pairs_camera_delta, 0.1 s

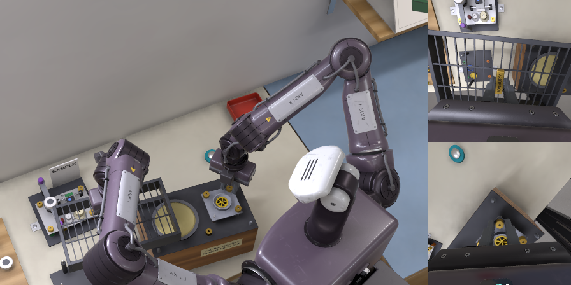R 41 118 1910, -7 57 82, 90 38 -20, 21. L -242 183 1760, -6 58 82, 94 -24 24, 14. Base. Camera 1802, 7 -57 -82

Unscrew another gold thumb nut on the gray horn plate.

R: position x=+0 y=+1 z=+0 rotation rx=+0.0 ry=+0.0 rz=-0.1 grip=+9 | L: position x=+0 y=-1 z=-1 grip=-14 | base forward=+0 left=+0 turn_left=+0.0
